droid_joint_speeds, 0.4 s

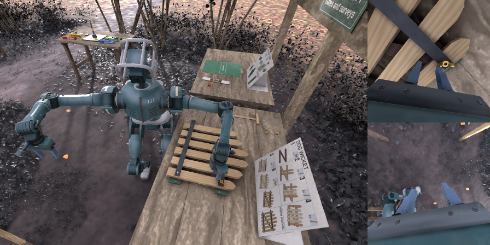R joints 127 73 -114 92 -79 101 19, 426 -448 141, 0 0 -100, -1 -100 0, 64. L joints 108 65 -107 83 -83 88 123, 492 431 65, 3 -1 -100, 96 28 3, 36. Torso joints 256. Base. Camera 1003 230 922, -73 3 -68, 2 100 2

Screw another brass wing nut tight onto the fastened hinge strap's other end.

[0.00, 0.00, 0.00, 0.00, 0.00, 0.00, 0.00, 0.41, -0.03, 0.01, 0.02, -0.25, -0.01, 0.00, 0.37, 0.67, 0.000, 0.000, 0.000, 0.000]
